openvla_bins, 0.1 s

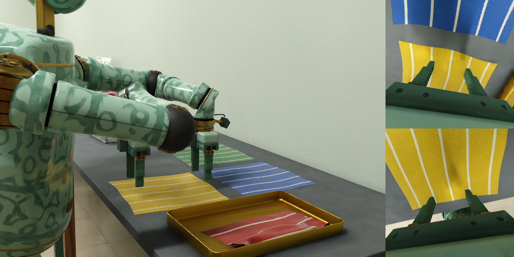R -154 131 1105, -4 98 20, 43 19 -88, 69. L 24 121 1185, -3 98 21, 43 20 -88, 69. Base. Camera 400, 3 -98 -20

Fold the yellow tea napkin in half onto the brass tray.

128 134 130 127 128 127 159 127 134 129 127 127 128 159 128 128 128
